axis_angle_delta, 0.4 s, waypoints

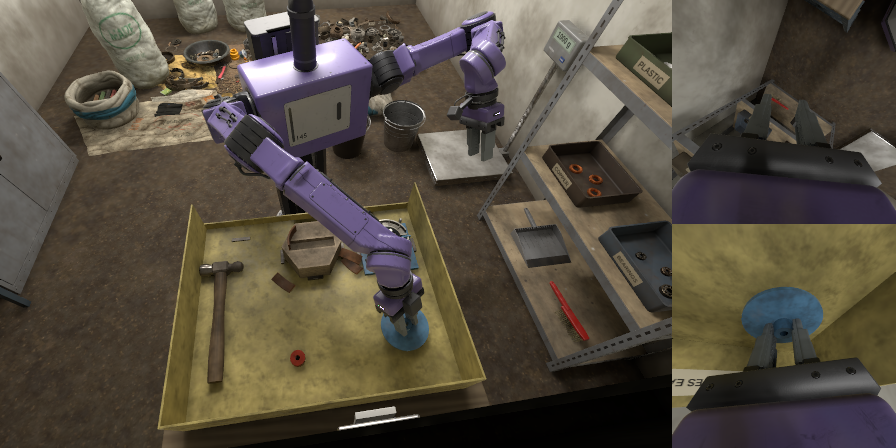R 713 -65 48, 40 11 -91, -26 97 0, 25. L 459 296 186, 42 5 -91, -91 6 -41, 35. Base. Camera 835 -302 756, -50 25 -83, 45 89 0

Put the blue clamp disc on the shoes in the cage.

right position: -6.1 1.9 9.9; rotation: -0.01 -0.01 1.00 6.0; gripper: 0.0
left position: -0.1 0.0 0.1; rotation: 0.11 -0.99 0.00 0.1
base: 0.0 0.0 0.0
